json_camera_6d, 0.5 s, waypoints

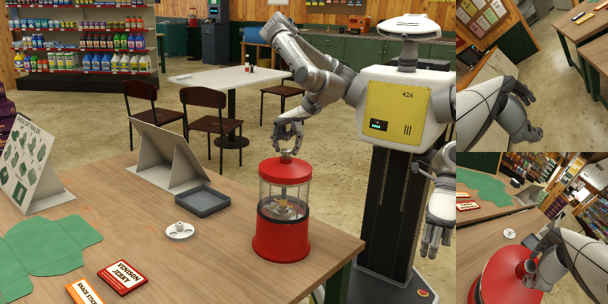R 179 -8 1206, 0 93 36, -85 -19 49, 22, tips 14 24 134, 16 78 135, 7 46 77, -11 43 68. L 513 237 993, 0 93 37, 49 -32 81, 56, tips 13 -15 134, 26 -87 135, 7 -87 135, -11 -43 72. Base. Camera 794, 0 -93 -37
{"right": {"position": [0.179, -0.008, 1.206], "rotation": [-0.523, 0.308, -0.794, -0.852, -0.192, 0.487], "gripper": 0.022, "thumb": [0.014, 0.024, 0.134], "index": [0.016, 0.078, 0.135], "middle": [0.007, 0.046, 0.077], "ring": [-0.011, 0.043, 0.068]}, "left": {"position": [0.513, 0.237, 0.993], "rotation": [-0.870, -0.178, 0.460, 0.493, -0.323, 0.808], "gripper": 0.056, "thumb": [0.013, -0.015, 0.134], "index": [0.026, -0.087, 0.135], "middle": [0.007, -0.087, 0.135], "ring": [-0.011, -0.043, 0.072]}, "base": [0.000, 0.000, 0.000]}

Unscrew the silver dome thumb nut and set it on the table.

{"right": {"position": [0.180, -0.008, 1.206], "rotation": [-0.999, -0.015, 0.041, 0.043, -0.375, 0.926], "gripper": 0.022, "thumb": [0.014, 0.024, 0.134], "index": [0.016, 0.078, 0.135], "middle": [0.006, 0.047, 0.080], "ring": [-0.011, 0.043, 0.071]}, "left": {"position": [0.513, 0.237, 0.993], "rotation": [-0.870, -0.179, 0.460, 0.493, -0.323, 0.808], "gripper": 0.056, "thumb": [0.013, -0.015, 0.134], "index": [0.026, -0.086, 0.135], "middle": [0.007, -0.087, 0.135], "ring": [-0.011, -0.044, 0.071]}, "base": [0.000, 0.000, 0.000]}
